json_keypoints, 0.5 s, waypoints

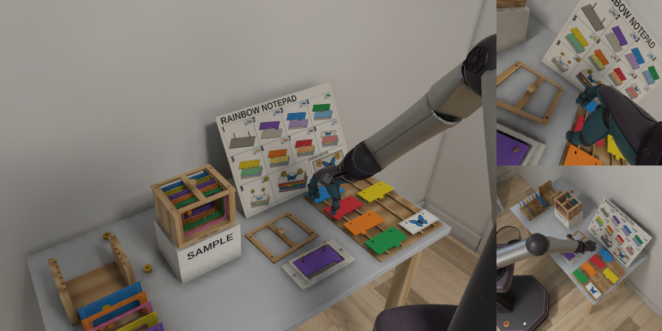R 608 219 86, 0 -1 -100, 78 62 0, 60, tips 16 9 125, 24 84 126, 6 84 125, -10 40 66, -21 39 60. Base. Camera -268 314 811, 81 10 -57, 12 -99 -1
{"arm": {"points": [607.4, 220.1, 206.3, 576.7, 194.1, 86.4, 639.1, 243.8, 86.2], "thumb": [15.5, 9.1, 124.6], "index": [23.9, 83.9, 125.6], "middle": [6.2, 83.9, 125.0], "ring": [-9.6, 40.0, 66.0], "little": [-20.9, 39.4, 59.7]}, "base": [0.0, 0.0, 0.000]}

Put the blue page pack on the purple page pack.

{"arm": {"points": [730.4, 207.9, 191.9, 699.2, 183.3, 71.8, 762.5, 231.9, 71.9], "thumb": [15.8, 8.8, 124.6], "index": [23.9, 84.5, 125.6], "middle": [6.1, 84.4, 125.0], "ring": [-9.6, 39.9, 65.9], "little": [-20.7, 39.4, 59.8]}}
